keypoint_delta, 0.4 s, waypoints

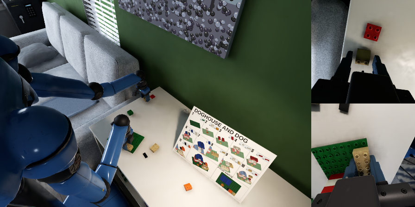R -171 949 578, 0 100 0, -49 0 -87, 30. L -79 952 981, 12 99 12, 70 0 -72, 47. Base. Camera 978, 0 72 70, 100 0 0

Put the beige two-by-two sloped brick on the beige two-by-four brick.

R500510499495499492504499508 L499505500472500531531501470 B500500500
